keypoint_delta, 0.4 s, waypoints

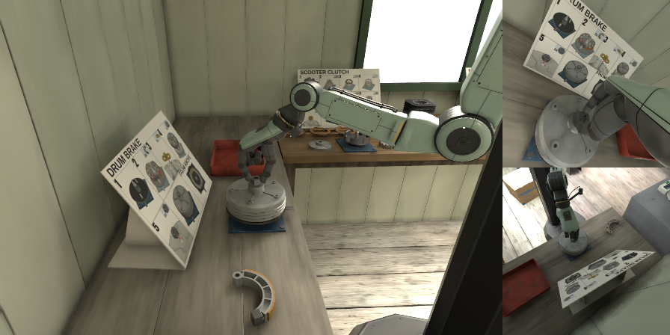R 11 439 805, 0 100 1, -97 0 24, 10, tips 20 36 148, 21 76 150, 8 53 77, -14 51 68. Camera 575, 0 45 89, 100 0 0

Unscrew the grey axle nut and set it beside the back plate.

R501499501490500511509500487t502523492i504476491m500501499r500500499
